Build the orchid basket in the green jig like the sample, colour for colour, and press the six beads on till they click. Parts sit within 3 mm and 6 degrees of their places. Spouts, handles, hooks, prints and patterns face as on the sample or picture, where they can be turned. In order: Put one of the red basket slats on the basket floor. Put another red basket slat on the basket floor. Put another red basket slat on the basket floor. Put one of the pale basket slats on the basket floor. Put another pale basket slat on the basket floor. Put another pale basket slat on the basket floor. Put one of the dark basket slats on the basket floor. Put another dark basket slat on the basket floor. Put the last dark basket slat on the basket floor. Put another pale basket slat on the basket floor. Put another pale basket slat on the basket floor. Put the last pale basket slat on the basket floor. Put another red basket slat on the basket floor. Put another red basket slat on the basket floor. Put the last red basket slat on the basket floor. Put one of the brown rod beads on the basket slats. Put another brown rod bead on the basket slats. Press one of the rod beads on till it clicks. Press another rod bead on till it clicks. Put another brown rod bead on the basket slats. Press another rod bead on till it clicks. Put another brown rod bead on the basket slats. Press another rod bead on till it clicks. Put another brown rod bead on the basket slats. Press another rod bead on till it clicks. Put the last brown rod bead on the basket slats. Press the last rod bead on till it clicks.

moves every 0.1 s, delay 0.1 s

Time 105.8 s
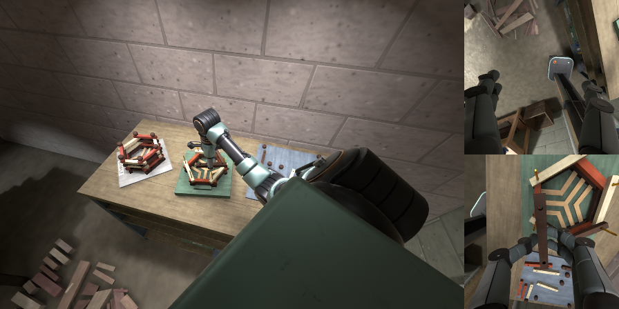C550 R473657369498600499501501600009t500488645i512514647m488514646e527622314 L381560227500600500571500570126t500575645i512426647m488426647e424485162 E455550

R477506502501506499500
R487504501501503500500
R495503500
hold
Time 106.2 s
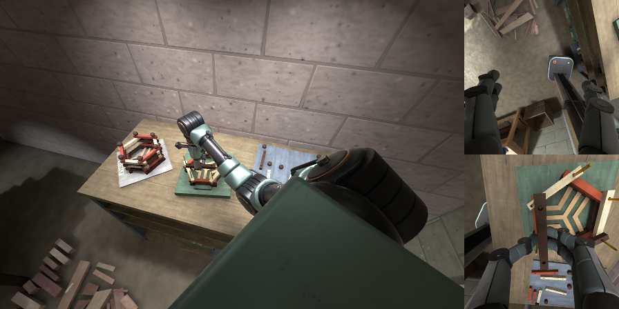C550 R465660369500600500507500600009t500488645i512514647m488514646e519620313 L381560227500600500571500570126t500575645i512426647m488426647e424485162 E455550

R501499500500500500500t500524488i500478490m500479490
hold
hold
hold
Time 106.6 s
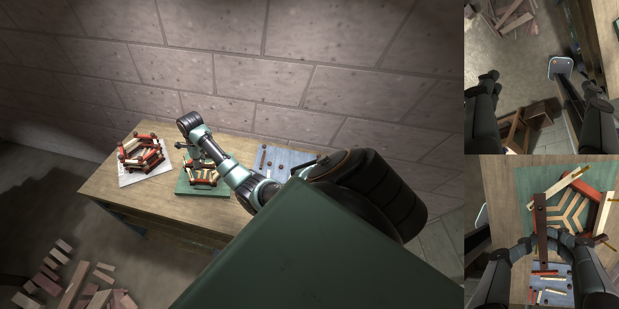C550 R465660369500600500507500600009t500487645i512514647m488514646e518620313 L381560227500600500571500570126t500575645i512426647m488426647e423485162 E455550

hold
R503500500
hold
hold
hold
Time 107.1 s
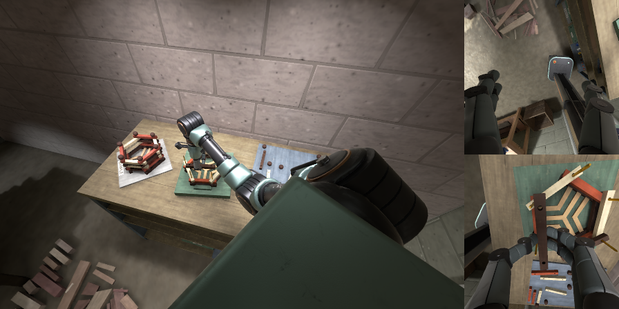C550 R466660369500600500507500600009t500487645i512514647m488514646e519620313 L381560227500600500571500570126t500575645i512426647m488426647e423485162 E455550

R501499496
R501499492
R501500490500501500500
R500501491
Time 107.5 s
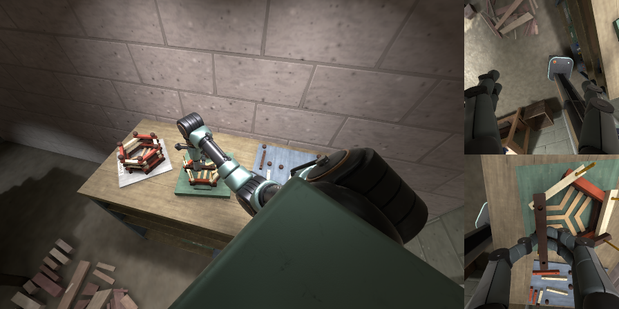C550 R466660367500600500507500600009t500487645i512514647m488514646e519621312 L381560227500600500571500570126t500575645i512426647m488426647e423485162 E455550

R500502494
R501503497
R501503499
R501503500
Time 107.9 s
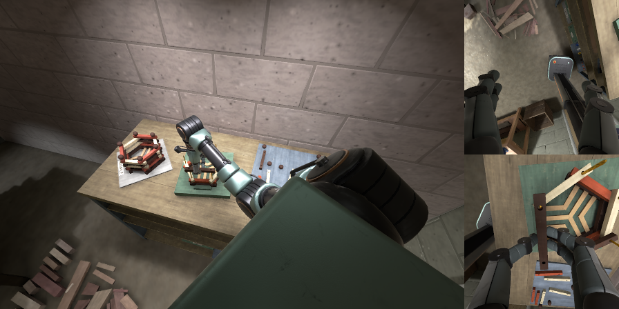C550 R465661365500600500508500600009t500487645i512514647m488514646e519622310 L381560227500600500571500570126t500575645i512426647m488426647e423485162 E455550

R501503500
R502503499
hold
hold
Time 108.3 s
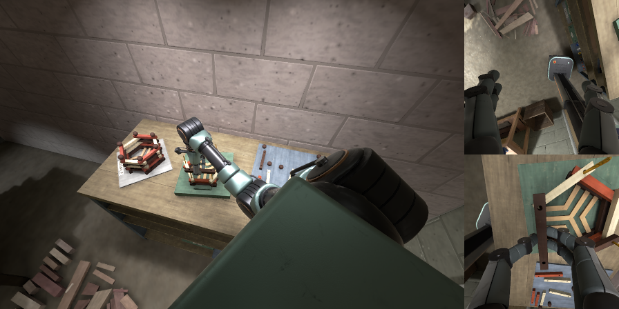C550 R465663365500600500508500600009t500487645i512514647m488514646e519622309 L381560227500600500571500570126t500575645i512426647m488426647e423485162 E455550

hold
R501504499
R501509499
R501517499
R501523499
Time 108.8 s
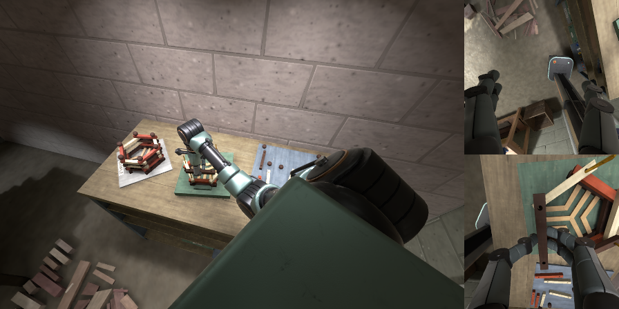C550 R465666365500600500508500600009t500487645i512514647m488514646e520623309 L381560227500600500571500570126t500575645i512426647m488426647e423485162 E455550

R501522500
R501517500t500518491i500483492m500484493
R501511499t500506498i500494498m500494498
R501505499t500499500i500501500m500501500
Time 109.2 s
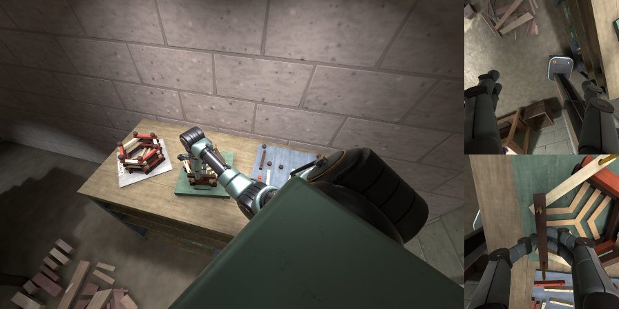C550 R466674365500600500508500600009t500487645i512514647m488514646e520623308 L381560227500600500571500570126t500575645i512426647m488426647e423485162 E455550

Rt500498500i500502500m500502500
Rt500497500i500503500m500503500
Ri500504500m500504500
Rt500498500i500503500m500503500
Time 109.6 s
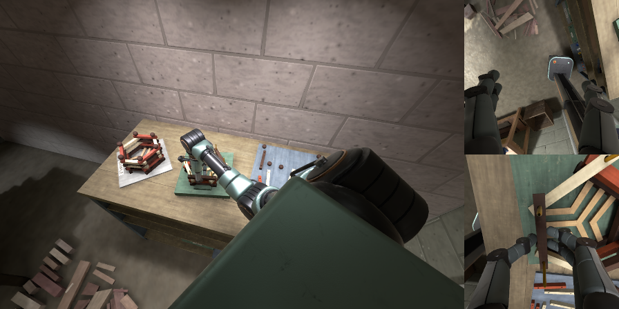C550 R466676365500600500508500600015t500484646i512516647m488516647e520623308 L381560227500600500571500570126t500575645i512426647m488426647e423485162 E455550

Rt500498500m500501500
R501495500t500498500
R501489500
R501479500
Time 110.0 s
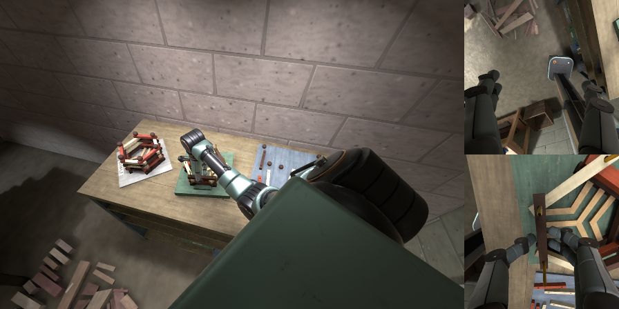C550 R466675365500600500508500600020t500482646i512519647m488519647e520623308 L381560227500600500571500570126t500575645i512426647m488426647e423485162 E455550

R501471500t500499500
R502468500500499500500
R504471501500498500500
R509477504500496500500
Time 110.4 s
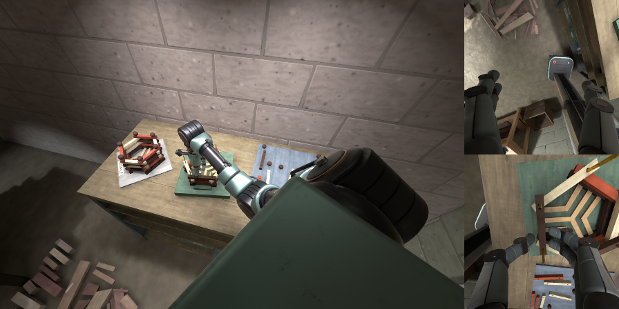C550 R466663365500600500507500600021t500480646i512519647m488518646e520622310 L381560227500600500571500570126t500575645i512426647m488426647e423485162 E455550

R516484508500493500500
R526490514501488501500
R536495519501484501500
R545497523501479501500
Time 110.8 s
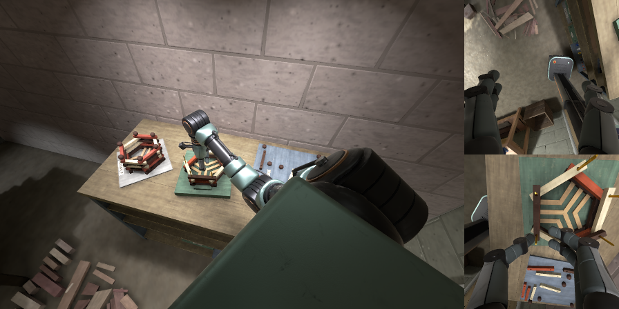C550 R472657369499600501496499600021t500480646i512519647m488518646e526622314 L381560227500600500571500570126t500575645i512426647m488426647e424485162 E455550

R553498527501475501500
R555500528501474501500
R555503528501473501500
R556508529501472500500
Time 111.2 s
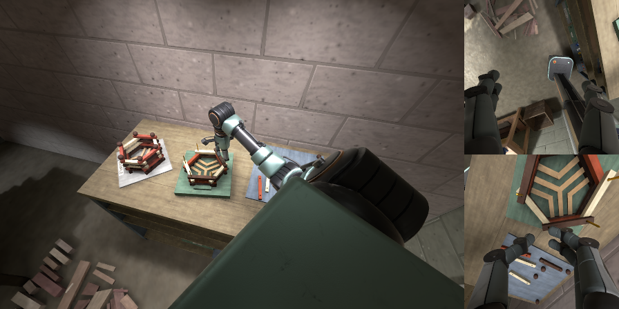C550 R496657382497600502456497590021t500480646i512519647m488518646e554614325 L380560227500600500571500570126t500575645i512426647m488426647e423485161 E455550

R554514528501472499500
R552520528500473499500
R549525526500474499500
R548530526501474499500
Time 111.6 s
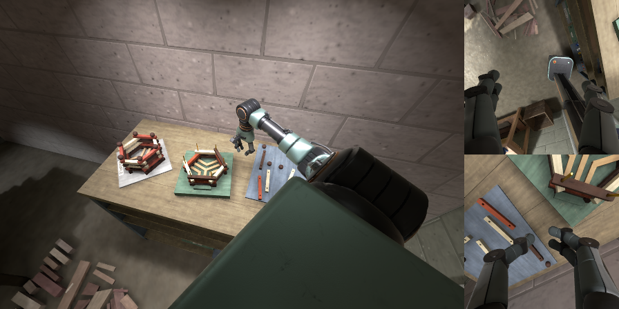C550 R519664395497600501424497565021t500480646i512519647m488518646e568605330 L380560227500600500571500570126t500575645i512426647m488426647e423485162 E455550

R545533524501475499500
R537534520500480498500
R530534516500484498500
R520529512501490499500
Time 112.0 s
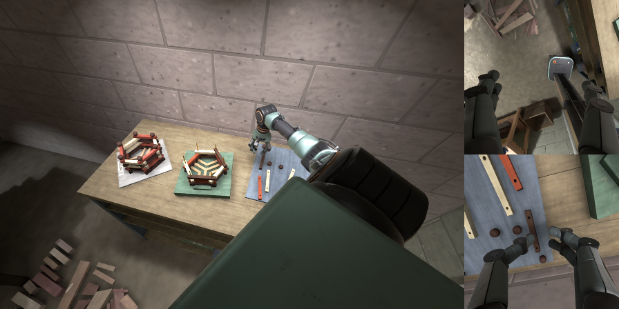C550 R538679405499600500407499536021t500480646i512519647m488518646e564604332 L380560227500600500571500571126t500575645i512426647m488426647e423485162 E455550

R513523507501494499500
R508516503500496499500
R504508500500498499500
R502502499
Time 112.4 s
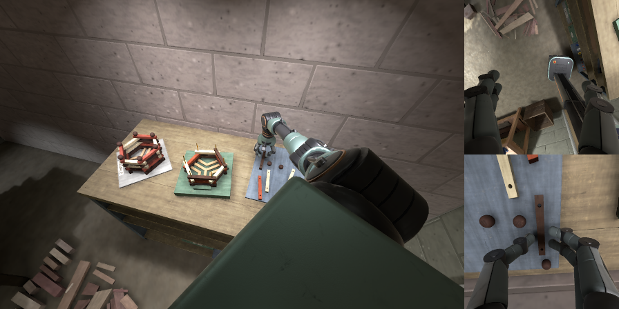C550 R543688408499600500404499528021t500480646i512519647m488518646e558604334 L380560227500600500571500570126t500575645i512426647m488426647e423485162 E455550

hold
hold
R500499499
hold
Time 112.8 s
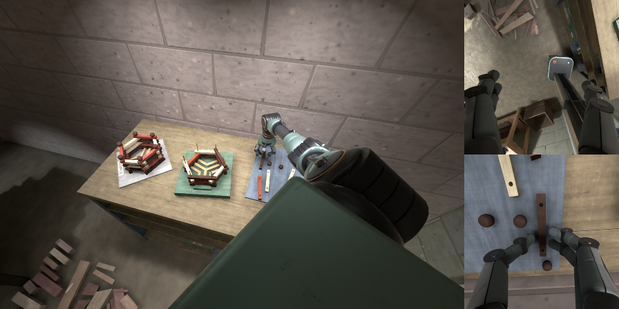C550 R544689409500600500404500527021t500480646i512519647m488518646e558604335 L380560227500600500571500570126t500575645i512426647m488426647e423485162 E455550

hold
R500502499
R500506499500501500500
R500510499
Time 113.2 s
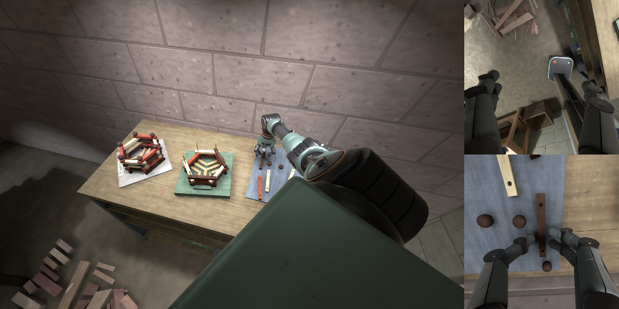C550 R544691409500600500404500528021t500480646i512519647m488518646e556604335 L380560227500600500571500570126t500575645i512426647m488426647e423485162 E455550

R499512498500501500500
R499512499
R500510499t500505500i500495500m500496500
R500506498t500506500i500494500m500495500
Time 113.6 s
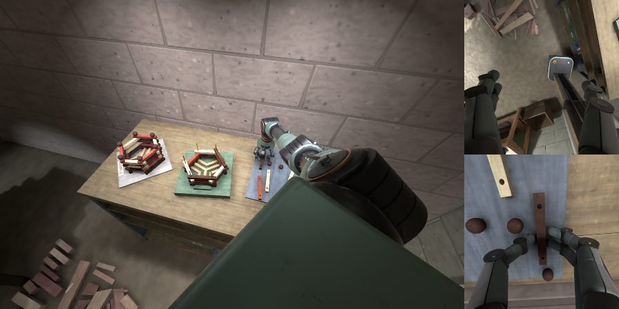C550 R543696409500600500404500529021t500480646i512519647m488518646e552604337 L380560227500600500571500570126t500575645i512426647m488426647e423485162 E455550

R500503498t500506500
R501501499t500506500i500494500m500495500
Rt500506498i500496498m500497499
Rt500515493i500488495m500489496
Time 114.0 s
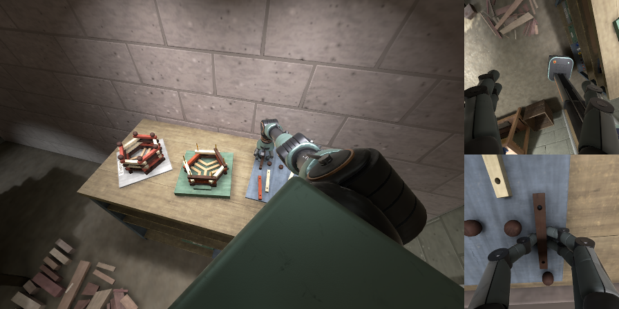C550 R543698409500600500404500529012t500485647i512514648m488515647e549603338 L380560227500600500571500570126t500575645i512426647m488426647e423485162 E455550

Rt500523487i500481491m500482492
Rt500525485i500479490m500480490
Rt500525486i500478490m500479490
R500498499
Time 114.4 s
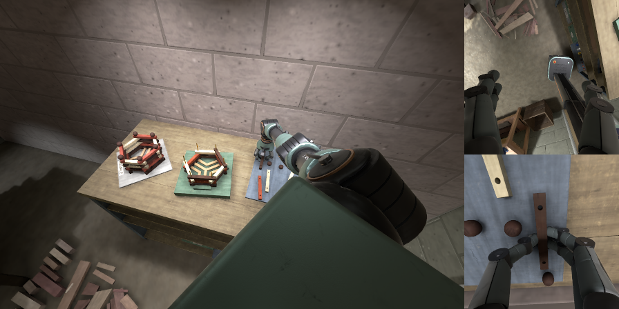C550 R543698409500600500404500529009t500488645i512514647m488514646e549603338 L380560227500600500571500570126t500575645i512426647m488426647e423485162 E455550

hold
hold
R500498498
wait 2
R500494499
